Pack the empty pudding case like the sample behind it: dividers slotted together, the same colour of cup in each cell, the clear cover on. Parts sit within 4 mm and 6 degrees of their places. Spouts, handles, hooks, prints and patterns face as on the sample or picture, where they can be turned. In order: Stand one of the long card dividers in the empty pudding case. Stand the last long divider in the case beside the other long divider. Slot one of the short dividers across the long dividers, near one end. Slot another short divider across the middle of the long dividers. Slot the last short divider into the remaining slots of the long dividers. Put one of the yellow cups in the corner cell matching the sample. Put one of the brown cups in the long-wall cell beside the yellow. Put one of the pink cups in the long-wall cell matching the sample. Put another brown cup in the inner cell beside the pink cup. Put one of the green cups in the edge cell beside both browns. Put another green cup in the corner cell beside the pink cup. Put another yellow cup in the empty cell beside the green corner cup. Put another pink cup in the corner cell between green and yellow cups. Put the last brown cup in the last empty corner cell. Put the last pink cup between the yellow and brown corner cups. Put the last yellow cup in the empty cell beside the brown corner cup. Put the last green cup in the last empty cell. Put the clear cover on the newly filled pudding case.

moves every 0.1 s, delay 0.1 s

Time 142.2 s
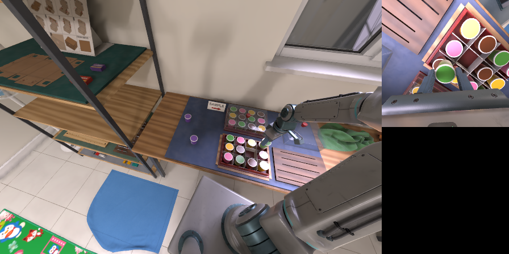C554 R598654332500600500412500453045e589534271

R461505482499498500500
R475510488
R488512494
R497509498
hold
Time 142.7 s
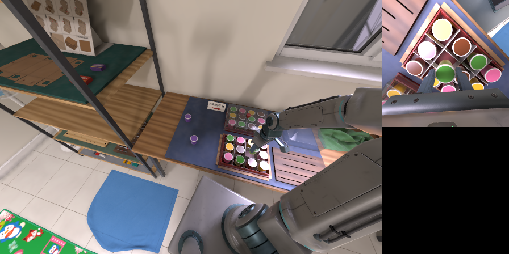C554 R584658325500600500413500451045e581530270

hold
hold
R500506500500499500500
R500513499
R500521499
R500524499
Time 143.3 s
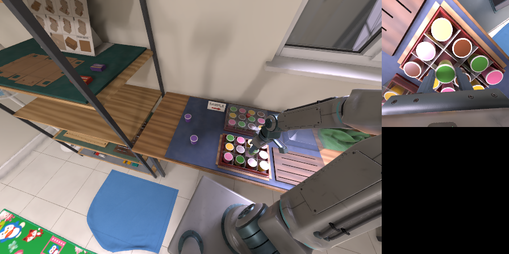C554 R584661325500600500413500450045e583532272

R500521499
R500514500
R500506500
hold
hold
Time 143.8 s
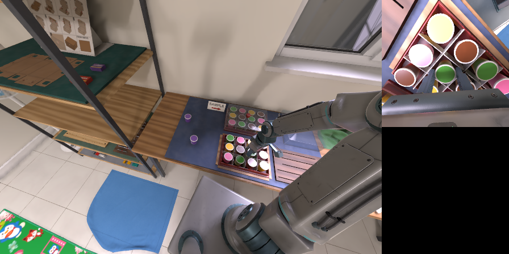C554 R584669325500600500413500450045e586536279

R500501500500500500508
hold
hold
hold
R500495500
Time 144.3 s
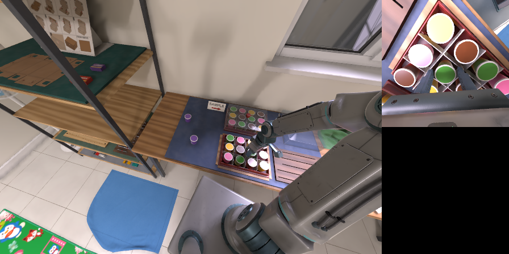C554 R584669325500600500413500450053e586536279

R500488500
R503477501500501500500
R509467504501504500500
R520466510501508500495
R533475516501513501500
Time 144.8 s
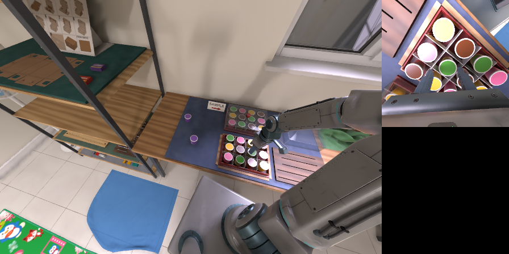C554 R586659326500600500412500453053e583532273

R544487521501517501500
R550496523501520501500
R550499523501520500500
R550500524501520500500
R550500524502520500500
